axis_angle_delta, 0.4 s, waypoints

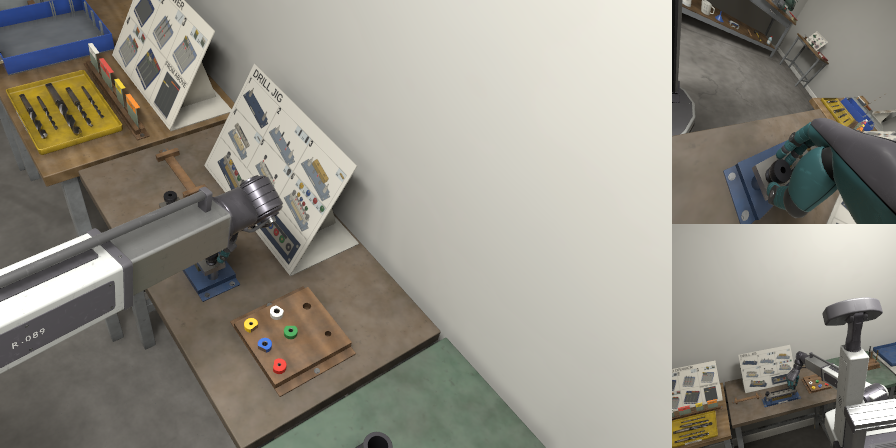R 574 311 93, 1 0 -100, -63 78 -1, 32, tips 15 24 122, 24 72 123, 6 71 123, -9 31 78, -18 32 70. Base. Camera 361 -523 1093, 36 59 -72, 89 -44 9

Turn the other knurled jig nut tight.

position: 0.1 0.1 0.1; rotation: 0.00 0.02 1.00 41.7; gripper: 2.3; thumb: 0.0 0.2 -0.1; index: 0.0 -0.7 0.0; middle: 0.0 -0.7 0.0; ring: 0.0 0.0 -0.1; little: 0.0 0.0 0.1
